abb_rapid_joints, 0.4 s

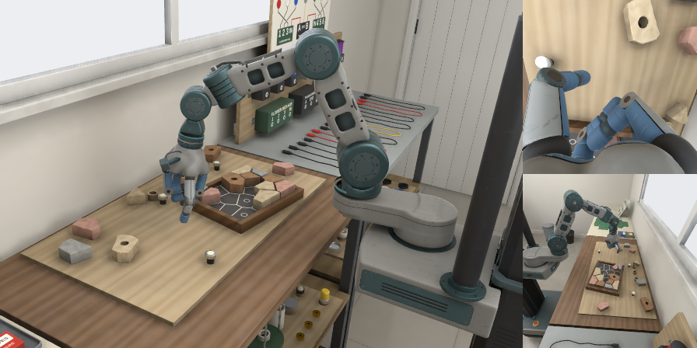R joints -9 -15 21 103 -6 48 71, 597 226 102, 10 12 -99, 75 -67 -1, 88, tips 0 -54 157, -23 0 97, 0 54 157, 15 0 130. Torso joints 566. Base. Camera -81 1128 719, 41 -81 -42, -88 -48 6
MoveAbsJ [-9.4,-15.1,21.0,102.7,-6.0,48.0,71.0], vmax, fine, tool0;
g_MoveTo 88.4;
Set_thumb [0.0,-53.9,157.3];
Set_index [-22.8,0.0,97.0];
Set_middle [0.0,53.5,157.5];
Set_ring [14.7,0.0,129.6];
Set_torso [565.8];
Set_base [0.0,0.0,0.0];

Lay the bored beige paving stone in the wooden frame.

MoveAbsJ [-20.6,-10.9,38.4,77.3,-1.0,56.7,90.8], vmax, fine, tool0;
g_MoveTo 88.8;
Set_thumb [0.0,-53.8,157.3];
Set_index [-23.4,0.0,99.0];
Set_middle [0.0,54.3,157.4];
Set_ring [17.2,0.0,127.0];
